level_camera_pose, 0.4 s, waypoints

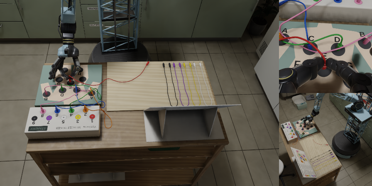R -339 1097 931, 2 70 -71, -100 -2 -5, 1, tips 0 -15 176, 30 94 176, 0 10 178, -30 94 176. Base. Camera 1970, 5 80 60, 100 -6 0
R415774483502570429400498495001t500500500i500500500m500500500r500500500 B500500500

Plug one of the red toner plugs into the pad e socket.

R415775483502570429400498495000t500508498m500488495
